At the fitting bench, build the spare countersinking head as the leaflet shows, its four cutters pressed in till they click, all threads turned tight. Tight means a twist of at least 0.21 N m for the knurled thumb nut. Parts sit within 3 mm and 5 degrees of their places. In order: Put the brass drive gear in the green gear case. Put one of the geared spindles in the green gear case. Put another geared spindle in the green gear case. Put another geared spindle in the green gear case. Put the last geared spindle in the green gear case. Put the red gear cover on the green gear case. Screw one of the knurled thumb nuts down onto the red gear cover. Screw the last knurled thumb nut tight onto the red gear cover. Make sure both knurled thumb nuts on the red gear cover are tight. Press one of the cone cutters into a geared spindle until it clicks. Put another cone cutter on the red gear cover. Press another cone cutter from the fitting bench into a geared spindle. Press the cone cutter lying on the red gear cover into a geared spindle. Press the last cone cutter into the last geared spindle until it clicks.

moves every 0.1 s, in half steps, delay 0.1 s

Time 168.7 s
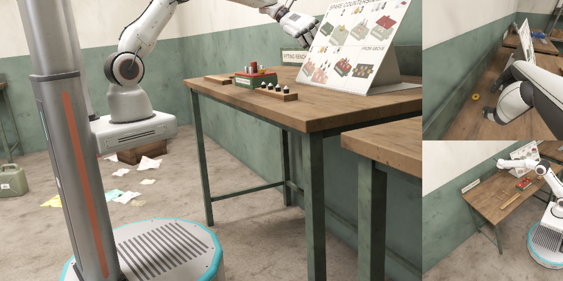C516 R614525625551585513530496405025t521533677i522598678m509562605r486557594l470555585e479458597

R547544485500502497500
R541546483
R532540484
R524530488
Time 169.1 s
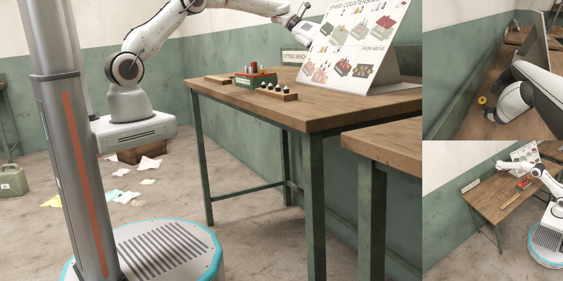C516 R624535621552584512528496404025t521533677i522598678m509562605r486557594l470555585e486468598

R512514491
hold
hold
R497498500
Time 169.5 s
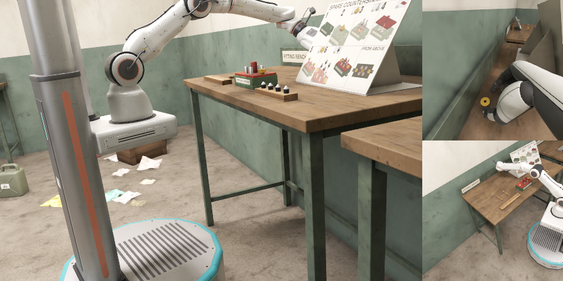C516 R627538620553584512528496404025t521533677i522598678m509562605r486557594l470555585e488469598

R500500500501500498500
R506512502
R512522504501498498500
R516528505
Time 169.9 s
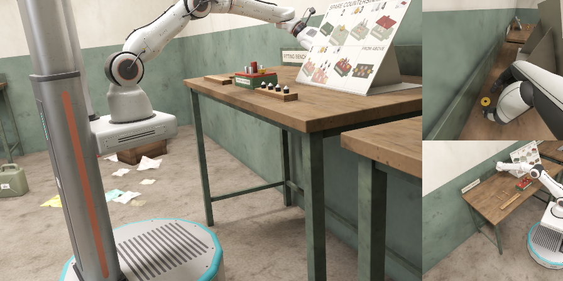C516 R628540621553584513528497404025t521533677i522598678m509562605r486557594l470555585e489471599

R515524504
R509514502
hold
hold
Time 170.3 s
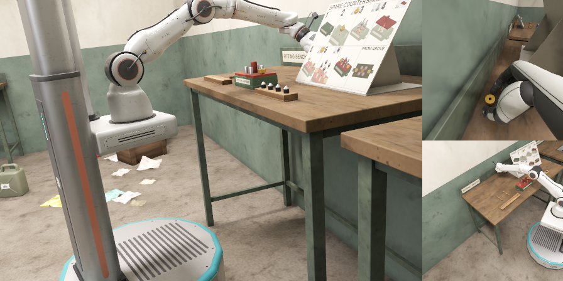C516 R631544622553583514529497404025t522534677i522598678m509562605r486557594l470555585e491475599

hold
Rt499505500i499497500
hold
Rt499505500i499497500
Rt499505500i500496500
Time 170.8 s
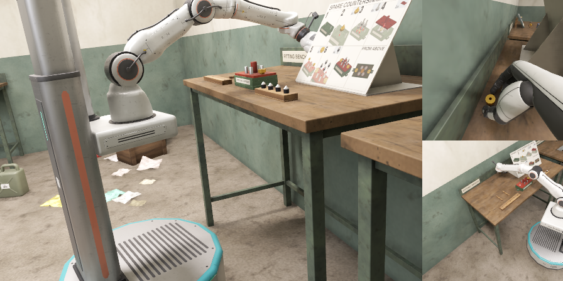C516 R631544622553583514529497404021t523537677i521597678m509562605r486557594l470555585e491475599

Rt499505500i500496500
Rt499506499i500496500
R497504498t498506499i500496500
Ri500496500
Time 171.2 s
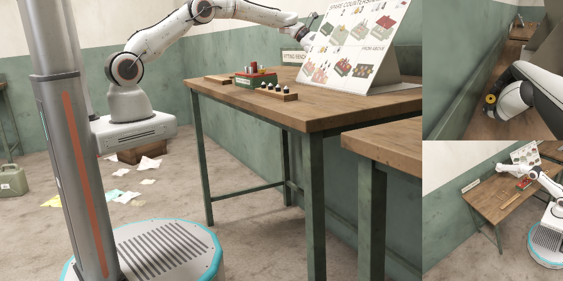C516 R631544622554583514529497404015t523541677i522593678m509562605r486557594l470555585e491475599

Rt498504500i500495500
Rt498500500i499500500
Rt498504499i500496499m500500499r500500499l501500499
Rt499508497i501492497m500500496r500500496l501501496
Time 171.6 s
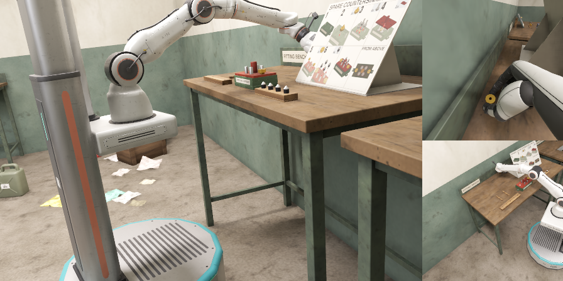C516 R631544622554583514529497404013t523542677i521591678m509562605r486557594l470555585e491475599

Rt499512497i502488497m500499495
Rt499512497m500500495r500500496l501501496
Rm500500495r500500496l501501496
Rm500500496r500500496
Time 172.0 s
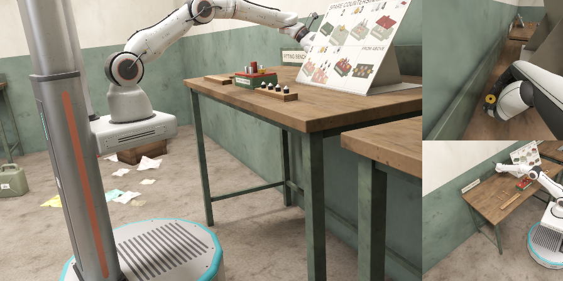C516 R631544622554583514529497404011t524543676i522589678m509562600r486557589l470557580e491475599

Rm500500496r500501496l500501497
Rm500500496r500501496l500501497
hold
R491498498m500500496r499501496l500501497
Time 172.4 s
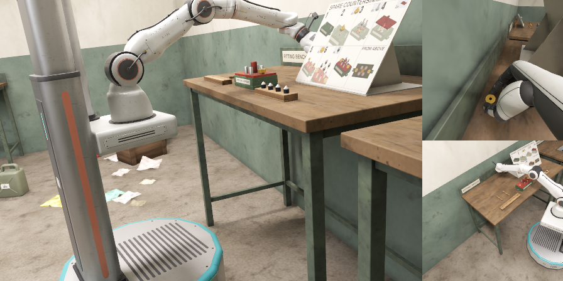C516 R631544622554583514529497404011t524543676i522589678m509562595r486558584l470558576e491475599

R478488503
R453484512t499510498i501491498m500501496r499501497l500501497
R424486520t500508498i501492498r500502498
R405494525t501510497i501491497m500502498
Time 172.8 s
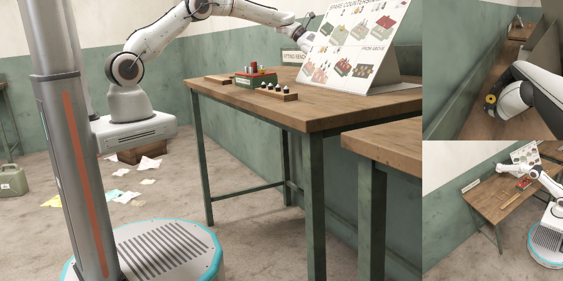C516 R624543624554583514529497404011t522544676i522589678m509563590r486559580l469559573e484465599

R402498528t501511497i501489497r500502499
R420504522
R447512512499502502500
R475514506
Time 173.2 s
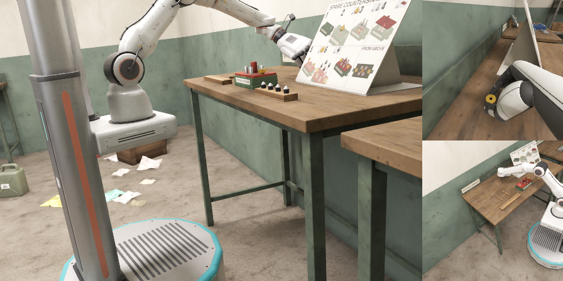C516 R605543629554583514529497404011t522544676i522589678m509564589r486561579l469559572e475456599

R492506501
hold
hold
hold
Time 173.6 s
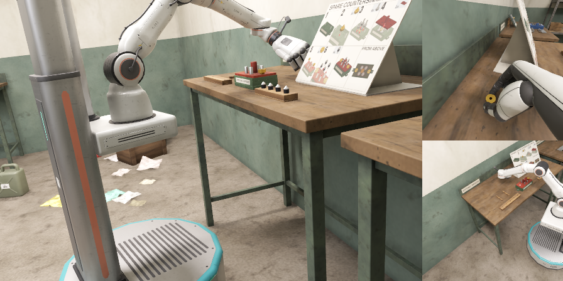C516 R603544629554583513529496404011t524544676i522590678m509564589r486561579l469559572e474456600

Rt500505499i501494499
Rt500499500i500499500
Ri500501500
Rt500498500i500501500
Rt500498500i500502500
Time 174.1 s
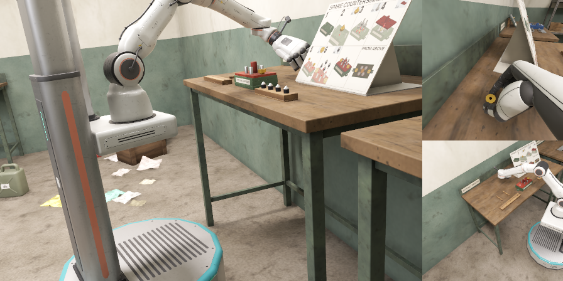C516 R603544629554583513529496404013t524543676i521591678m509564589r486561579l469559572e474456600

Rt500497500i500503500
Rt498491500i499509499m500497504r500500504l501498505
Rt497489500i500510499m500499505r500498505l500498504
Rt496488501m500499510r500497510l501497508
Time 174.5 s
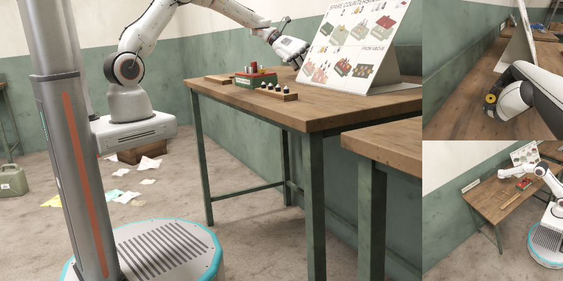C516 R603544629554583513529496404019t524539676i521597678m509562591r486560582l469558574e474456600

Rt496490501i500501500m499500509l500499504
Rt496492501i500498501m499500509r500500505
Rt496494501m500500503r500500503l500500502
Rt496495501m500500503r500500503
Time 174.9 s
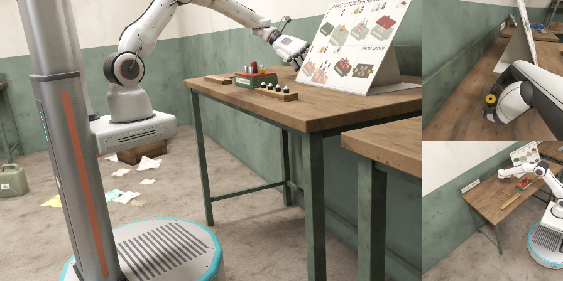C516 R603544629554583513529497404028t523532676i521601678m509562602r486558590l469556580e474456600

Rt495496501m500500503l501500502
R493494499r500499502l501500502
R482480497l501500502
R475462493496494502500t496498500l500500502
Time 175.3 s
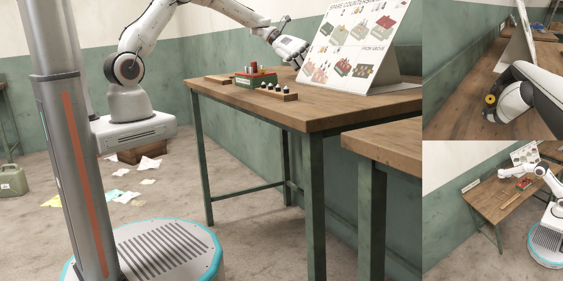C516 R602543629554583513529497404031t519528677i522600678m509562605r486557594l470556583e473454599

R475448493494484505500t501504500l500499502
R482452494491476508500t503505499
R494466495490472510500t503505499
R501476498489468511500
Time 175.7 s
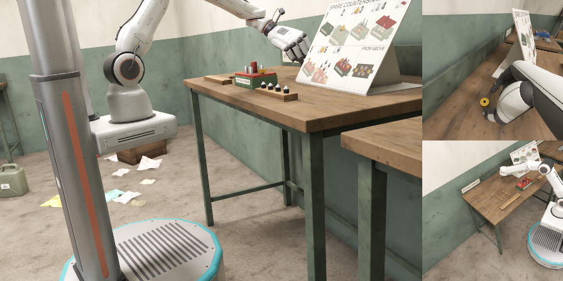C516 R598534628547587516544493411027t520533677i522600678m509562605r486557594l470555585e467447594

R503478500487466510500t501501500
R501478498488466509500
R500478500490466510500
R500476500489468511500
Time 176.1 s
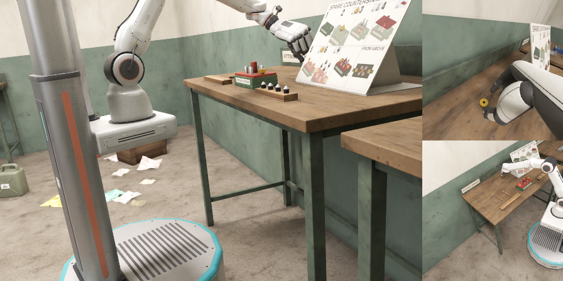C516 R598530629535592518566489426026t521534676i522600678m509562605r486557594l470555585e464444590

R503476500487468510500
R502476501488466509500
R502476501490466510500
R500476500489466511500
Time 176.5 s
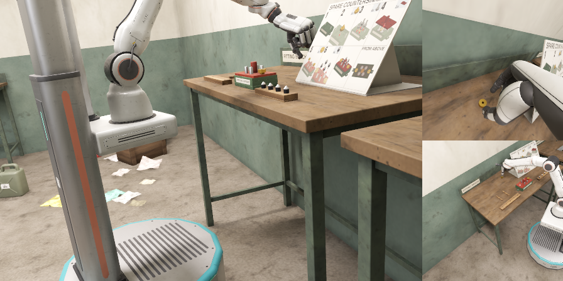C516 R598525629524596516583489445026t521534676i522600678m509562605r486557594l470555585e463443587

R500478503487466510500
R502478501488468509500
R502478501490468510500
R500478503489466511500
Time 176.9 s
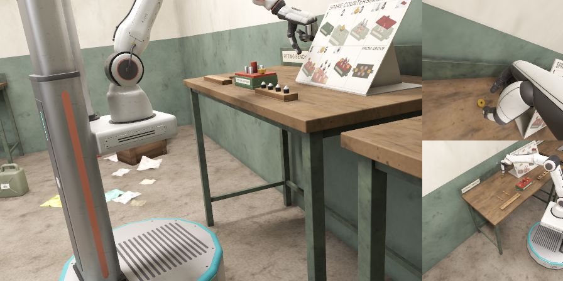C516 R598521629512599511595492469026t521534676i522600678m509562605r486557594l470555585e464443585

R500478503489466511500
R500478503490466510500
R500480503490468510500
R499482502491474508500
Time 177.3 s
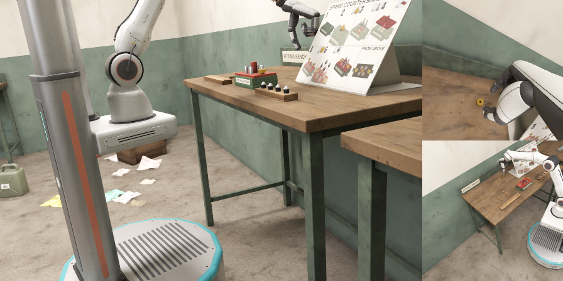C516 R598517630502600504600498493026t521534676i522600678m509562605r486557594l470555585e467444585

R499488502494480505500
R497490500496488502500
hold
R498498499
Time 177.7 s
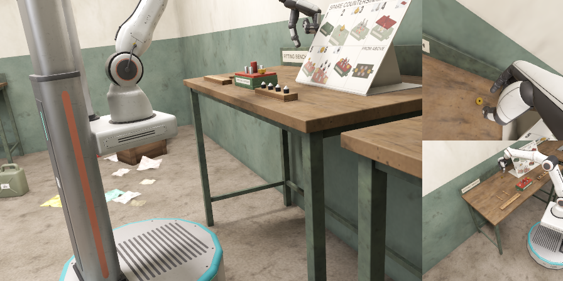C516 R598515630500600500600500503026t521534676i522600678m509562605r486557594l470555585e469445585

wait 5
R498496496
hold
R498498499
hold
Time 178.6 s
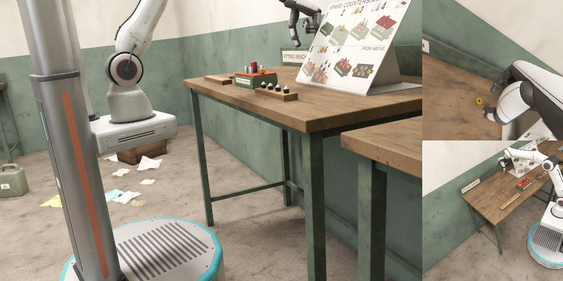C516 R598515629500600500600500503026t521534676i522600678m509562605r486557594l470555585e469445585

hold
Rt500495501i500507501m500500506
Rt500480503i500523503m499502528
Rt500465502i505533502m497531559
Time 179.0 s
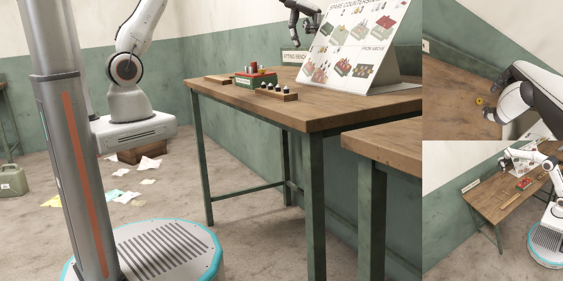C516 R598515630500600500600500503037t521527678i522610680m509561615r486557594l470555585e469445585

Rt501462499i508534498m496575563
Rt500470495i509525495m500575541
Rt500484496i508514496m503554511
Rm504523500
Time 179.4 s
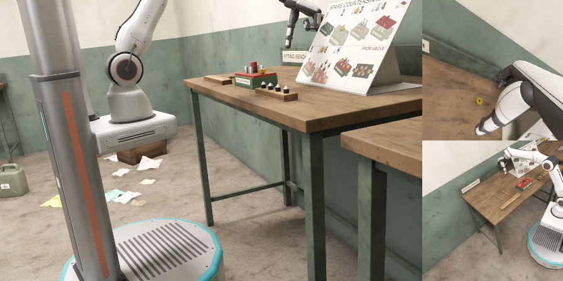C516 R598515630500600500600500503135t521486676i532647677m507639679r486557594l470555585e469445585

Ri502502500m502510499
hold
hold
hold
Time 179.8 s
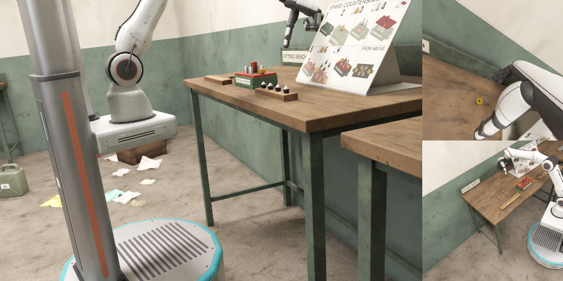C516 R598515630500600500600500503136t521484675i534649677m509649678r486557594l470555585e469445585

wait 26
R498498499500498500500t500503501i500497501m500499500
R500504497500494500500t500512502i500492501m500494500
R502508497500492500500t500517502i500487501m500488500
R502512497500490500500i500489500m500488500
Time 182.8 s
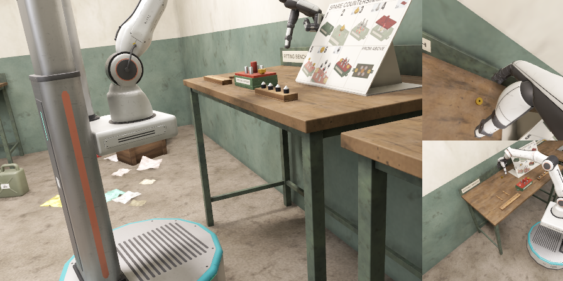C516 R598516629500600500600500506124t521496677i533639679m509643678r486557594l470555585e469446584

R504512498501488498500t500510499i500490499m500488500
R504512498501488498500t500509499i500490499m500488500
R502512497501488498500t500511500i500489500m500488500
R501514498501488498500t500513500i500487500m500488500
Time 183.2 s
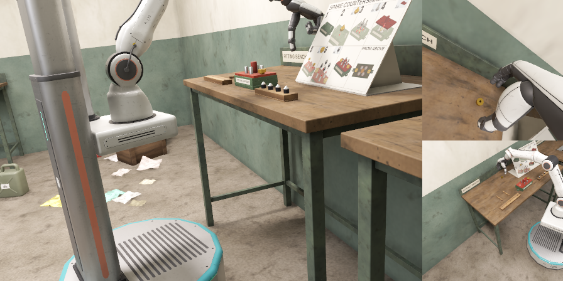C516 R599519629500600500599500516096t521509676i533625678m509627678r486557594l470555585e470446583

R503514500501488498500t500512500i500487500m500488500
R504512498500488500500t500509500i500488500m500488500
R504512498500488500500t500509500i500488500m500488500
R502512497501488498500t500509500i500488500m500488500
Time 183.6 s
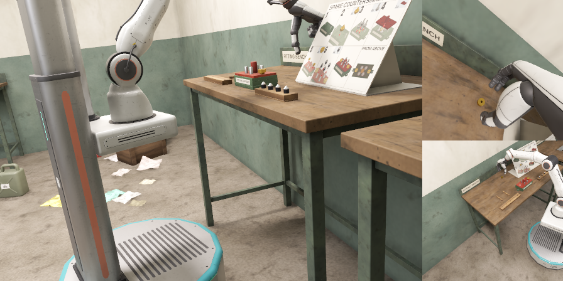C516 R600523629500600500597500525067t521522677i533609678m509611678r486557594l470555585e472447583

R502512497501488498500t500509500i500495500m500490500
R502512497501488498500t500502500i500496500m500495500
R503512500501488498500t500502500m500497500
R503512500500488500500i500499500
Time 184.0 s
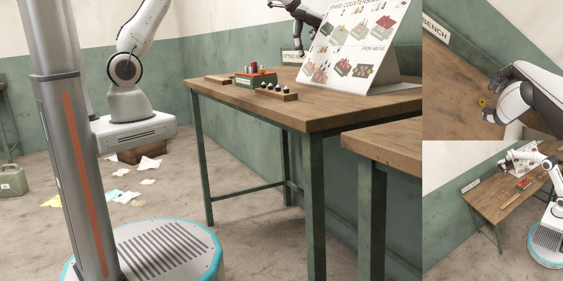C516 R601526629501600500594499534052t521529677i533602678m509602678r486557594l470555585e473448582

R504512498500488500500t501512498i500495499m500494498r500501497l501501498
R504512498503488500500t500501500i500501500m500499500r499500500l501500500
R502512497503488500500t500508499i500496500m500497500r500500498l500500498
R502512497501488498500t499496501i500502501m500503501r500500502l500500501
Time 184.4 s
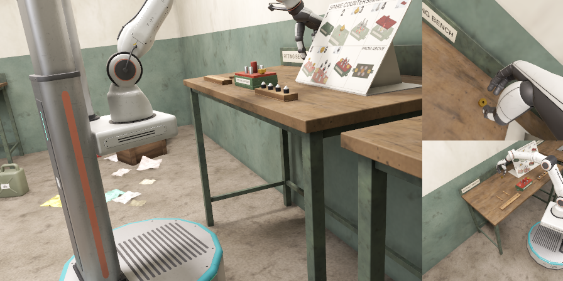C516 R602529629501600500590499543044t522534676i533600678m509599677r486557593l470555584e475449581

R503514500500488500500r500500501
R503514500500488500500
R502512497501488498500
R502512497501488498500
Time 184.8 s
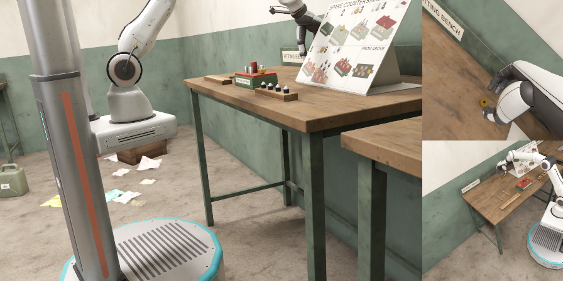C516 R603532629502600500586498551047t521532677i533601678m509601678r486557594l470556585e477451580

R501516498501488498500
R503524500500492500500
R501524498500496500500
R498516499
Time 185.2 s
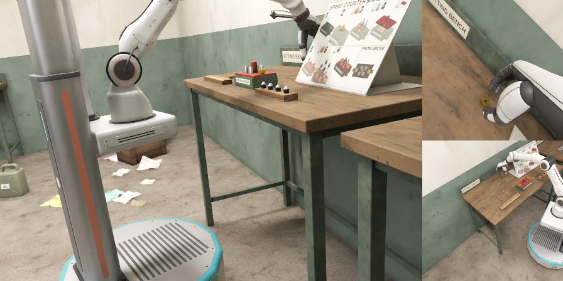C516 R604537628502600500583499556047t521532677i533601678m509601678r486557594l470556585e480453580

hold
hold
hold
R500512500
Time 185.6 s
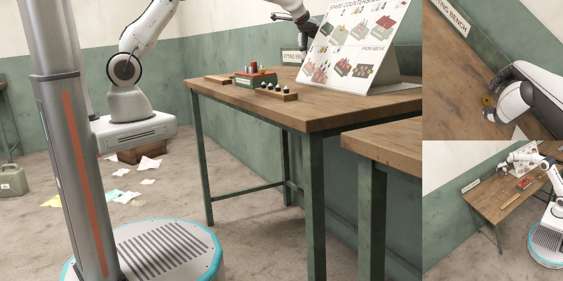C516 R604538628502600500583498556047t521532677i533601678m509601678r486557594l470556585e480453580

R500524500
R499530502
R499522502
R500512500
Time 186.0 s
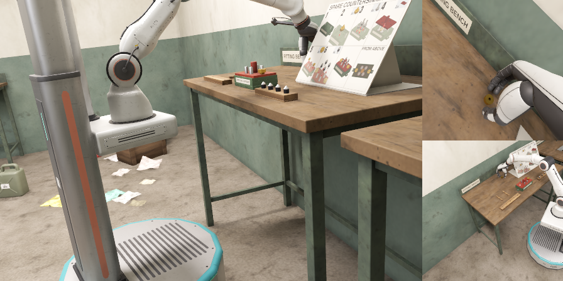C516 R604544629502600500583499556047t521532677i533601678m509601678r486557594l470556585e481454581

hold
R498500499
hold
Rt500503500i500496500m500497500
Rt500506500i500494500m500495500
Ri500494500
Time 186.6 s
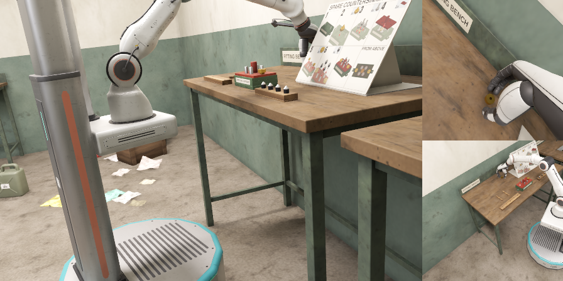C516 R604544629502600500583499556043t521533677i533597678m509598678r486557594l470556585e481455581

Rt500505500i500494500m500495500
Rt500505500i500494500m500495500
Rt500505500i500494500m500495500
Rt500506500i500494500m500495500
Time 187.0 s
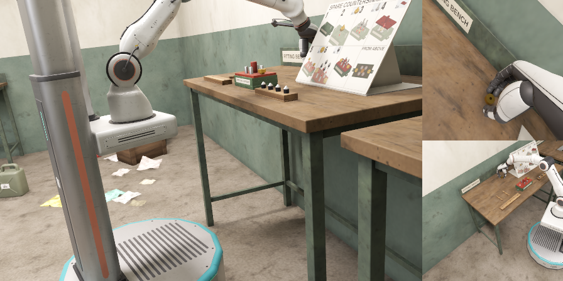C516 R604544629502600500583499556031t521538677i533590678m509592678r486557594l470556585e481455581

Rt500506500i500494500m500495500
Rt500506500i500494500m500495500
Rt500503499i500499499m500495500
Rt500502499m500495500
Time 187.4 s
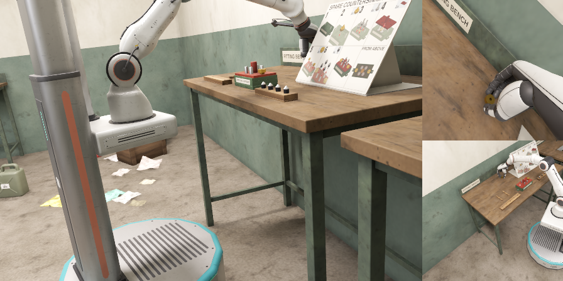C516 R604544629502600500583499556023t521541677i534585679m509586678r486557594l470556585e481455581

Rt500504499i500497499m500500499
Rt501511498i499493499m500498499r500500499l500500499
Rt501518496i499490498m500495497r500500496l501500496
Rt502523494i498489497m500492497
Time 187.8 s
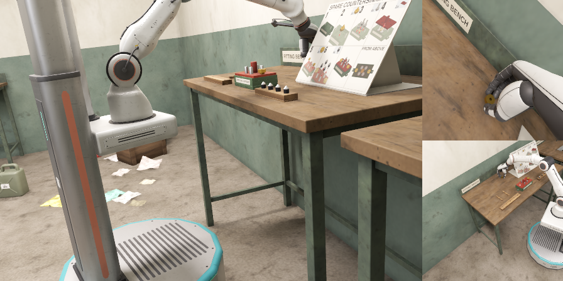C516 R604544629502600500583499556021t521543677i534584678m509586678r486557592l470556583e481455581

Rt503521494r500500496l501501496
Ri498489496m499491496r500500496l501501496
Rr500501496
Rr500501496l501501497
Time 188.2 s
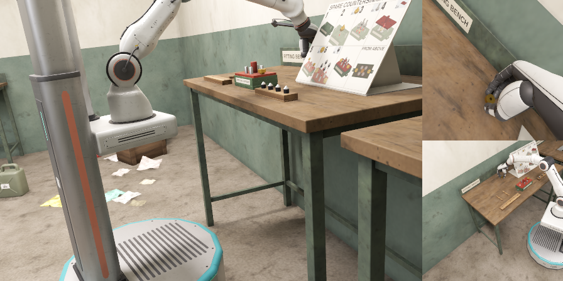C516 R604544629502600500583498556019t520544677i535584678m509585677r486557587l470557578e481455581

R498496499r500501496l500501497
R496482499501498498500
R490466497501496498500r500501496l500501497
R463456489500492500500
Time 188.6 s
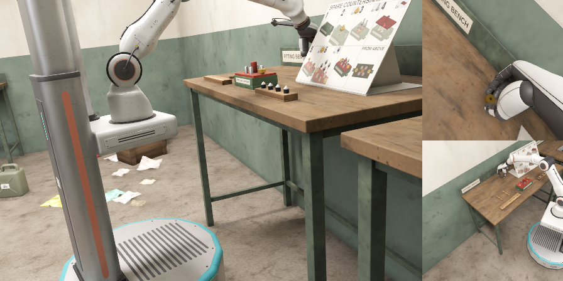C516 R604541628502600501582498557019t520544677i535584678m509585677r486558582l470558575e480453580

R433458481500486500500
R412464477500482500500m500492497r499502498l500501499
R406472475500480500500
R401476474500476503500
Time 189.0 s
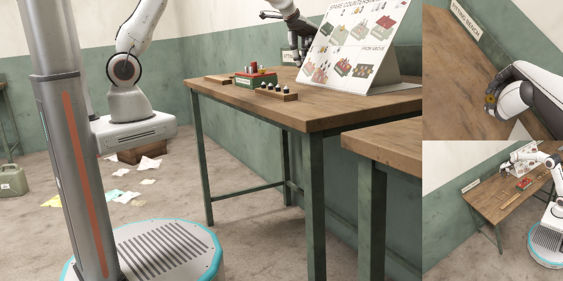C516 R587534624503600501574497567019t520544677i535584678m509585677r486560580l469559573e466442575

R403478475500476503500
R403478475499478504500
R401478474499478504500
R403476475499478504500
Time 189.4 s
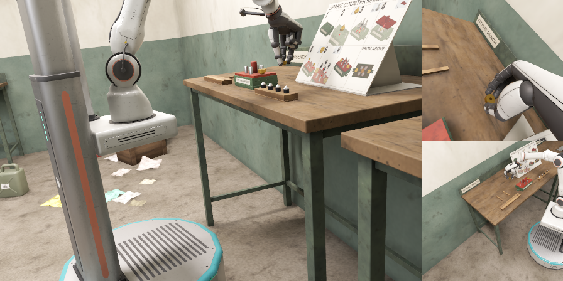C516 R566529619503600501562497578019t520544677i535584678m509585677r486560580l469559573e451434571

R401476474499478504500
R400476473499478504500t504520494i497488496r500502499
R404478474499478504500
R406478475499478504500
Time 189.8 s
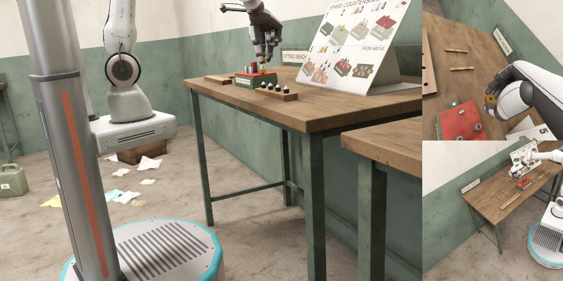C516 R545524613503600501549497587019t521544677i534584678m509585677r486561579l469559572e434430567

R419484478499480504500
R444502484499486504500
R471516492
R488516499499498504500
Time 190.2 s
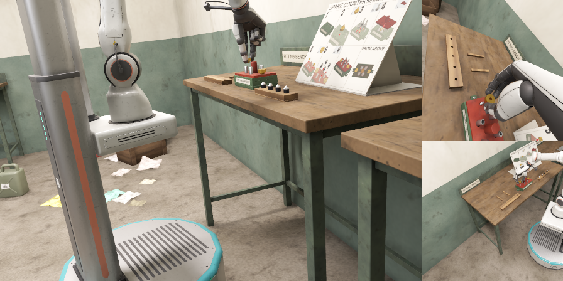C516 R533524610502600501540498592019t521544677i534584678m509585677r486561579l469559572e425429566

hold
hold
hold
R500508497
